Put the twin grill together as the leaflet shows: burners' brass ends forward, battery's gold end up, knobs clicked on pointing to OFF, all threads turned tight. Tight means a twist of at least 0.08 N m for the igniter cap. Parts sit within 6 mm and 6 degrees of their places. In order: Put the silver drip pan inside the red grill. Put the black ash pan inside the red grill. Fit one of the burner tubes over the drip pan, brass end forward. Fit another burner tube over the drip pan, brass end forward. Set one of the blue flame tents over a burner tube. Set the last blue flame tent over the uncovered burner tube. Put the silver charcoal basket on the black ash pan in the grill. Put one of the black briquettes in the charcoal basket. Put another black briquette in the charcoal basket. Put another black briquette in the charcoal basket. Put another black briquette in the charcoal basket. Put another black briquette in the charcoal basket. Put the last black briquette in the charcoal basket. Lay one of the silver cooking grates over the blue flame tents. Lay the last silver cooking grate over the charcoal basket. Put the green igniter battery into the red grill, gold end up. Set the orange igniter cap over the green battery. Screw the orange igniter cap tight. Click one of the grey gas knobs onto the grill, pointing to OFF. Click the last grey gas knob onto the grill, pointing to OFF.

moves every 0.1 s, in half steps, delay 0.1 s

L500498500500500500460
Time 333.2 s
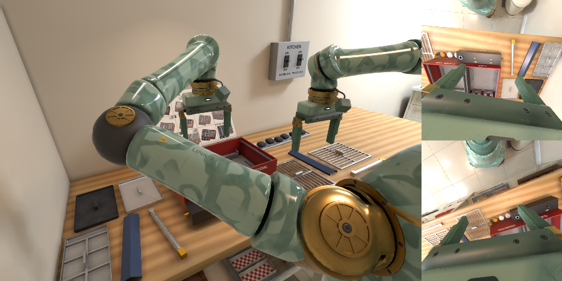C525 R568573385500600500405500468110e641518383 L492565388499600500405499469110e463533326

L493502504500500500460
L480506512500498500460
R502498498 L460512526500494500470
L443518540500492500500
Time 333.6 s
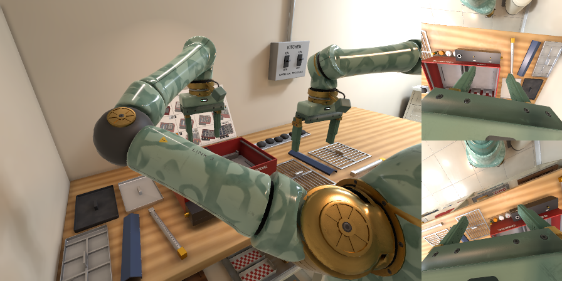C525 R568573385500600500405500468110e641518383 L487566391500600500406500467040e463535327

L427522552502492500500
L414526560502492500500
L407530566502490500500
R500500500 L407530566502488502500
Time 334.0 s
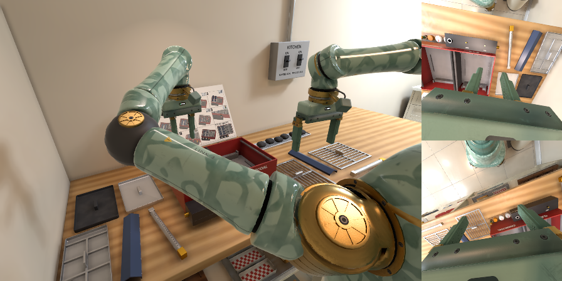C525 R568573385500600500405500468110e641518383 L466573405501600500409501459040e465539335

L416526560502490502500
L428522549502492502500
L446518535503494504500
L464512524503496504500
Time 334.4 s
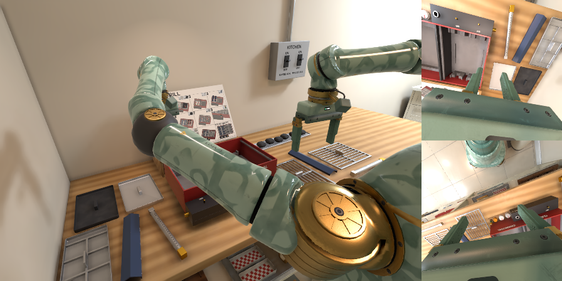C525 R568574385500600500405500468110e641518383 L453577414501600500411501455040e472541347

L482504514
hold
L500498500500500502500
hold
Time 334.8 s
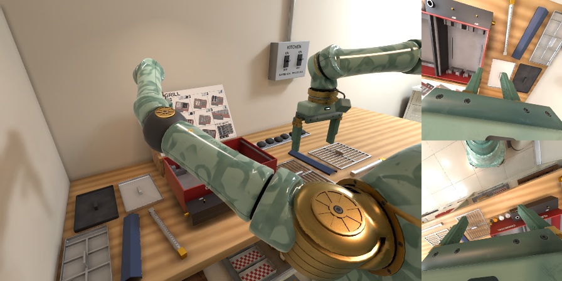C525 R568573385500600500405500468110e641518383 L450578416500600500411500454040e474542350

hold
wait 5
B502502500
B506505501
L498500500 B510508502
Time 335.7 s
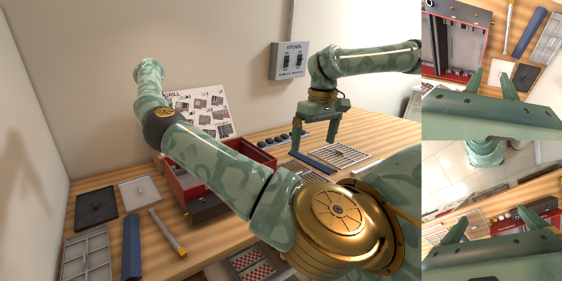C525 R567573386500600500405500468110e639518384 L449578416500600500411500454040e473542351

B513511502
B516513503
B519516503
B521518503
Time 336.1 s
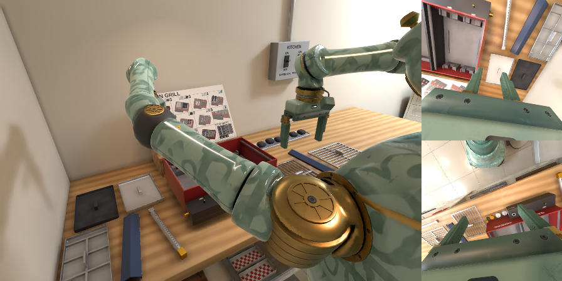C525 R558573393500600500405500467110e632518390 L440578422500600500412500453040e465542356

B522519504
B523519504
B523519504
B523519504
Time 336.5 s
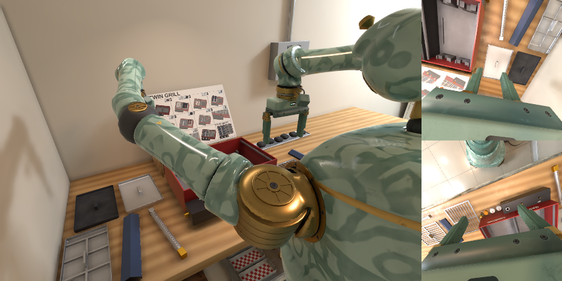C525 R548573400500600500406500466110e621518400 L430578428500600500412500452040e455542363

B522519504
B520517504
B517515503
B515513502
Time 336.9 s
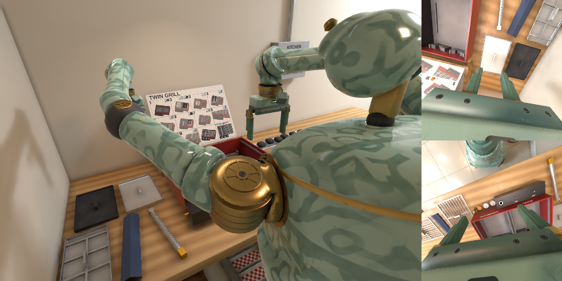C525 R537574408500600500406500465110e611518408 L419578435500600500413500451040e445542369

B512509502
B508506501
hold
hold
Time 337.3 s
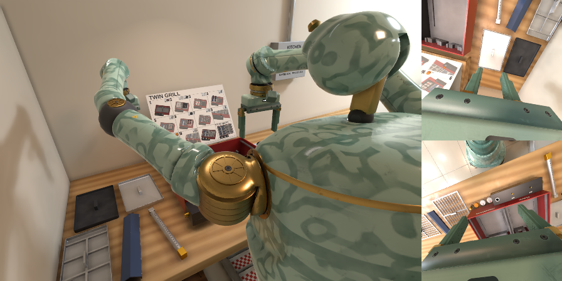C525 R534574411500600500406500465110e607518411 L416578437500600500413500451040e442542372

hold
hold
hold
R500500500 L500500500
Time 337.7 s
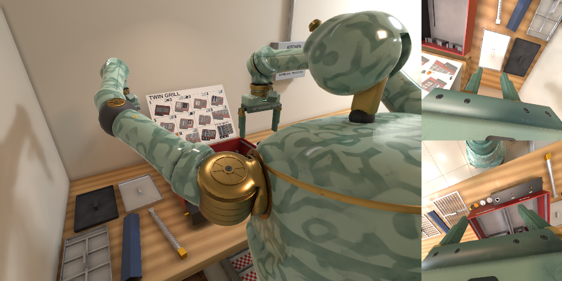C525 R535574410500600500406500465110e607518411 L416578437500600500413500451040e442542372

R502508500e500504498 L502508500e498514502
R500522500e500512500 L502522500e493532504
R498534502e499524504 L498536500e488546502
R498544502e499530506 L498546502e486550501
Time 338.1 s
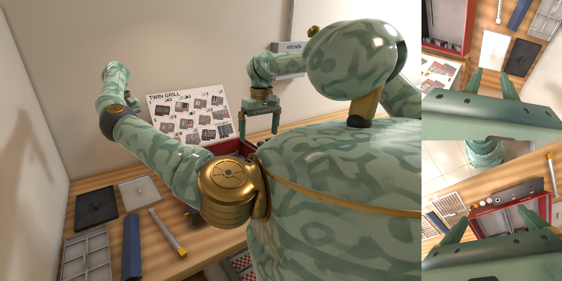C525 R535578411500600500406500465110e607521411 L416583437500600500413500451040e440548372

R500552500498500500500e500536508 L500552500498500500500e485554499
R502548498e500538510 L502548500e485552499
R502542500e500536510 L500544500e485548497
R502540500e498534511 L500540498e485546497
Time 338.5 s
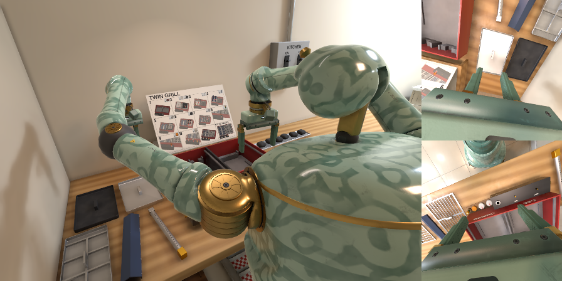C525 R535591411500600499406500465110e607529414 L416596438500600499413499451040e437560372

R500536498e498532509 L502534498e487540498
R500538498e498534509 L502538498e487542498
R502542498e498536511 L500540498e485546499
R502540500e498536511 L500540500e487544498
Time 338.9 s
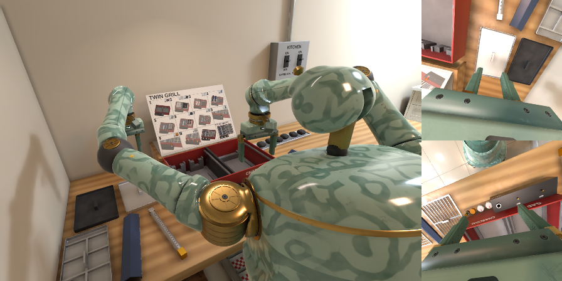C525 R535599411500600499406500465110e607537416 L416603437500600499413499451040e434569371

R500538498e498534511 L502538498e487542496
R501536496e498530509 L501534496e487540496
R501530496e499526504 L501528496e489536496
R502518498502500500500e498520502 L502518498502500500500e491528498
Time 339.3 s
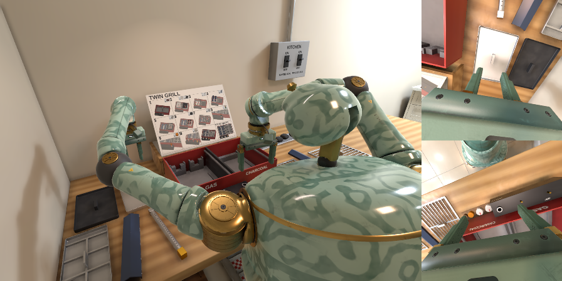C525 R535607411500600499406500465110e607544418 L416611437500600500413499451040e431578370

R502506498e500508498 L502504498
L501496496
hold
hold
